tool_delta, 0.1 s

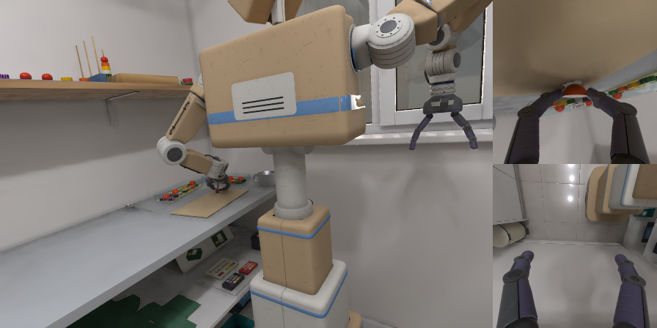R 571 154 779, 0 100 0, -82 0 58, 126, tips 0 -74 146, 0 74 147. L -185 354 1314, -17 64 75, -98 -18 -7, 34, tips 0 26 146, 0 -25 147. Base. Camera 381, -2 18 98, 99 12 0

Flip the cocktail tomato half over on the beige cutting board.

R500500500500500500500 L497501497500500500484t500497499i500507498 B500500500
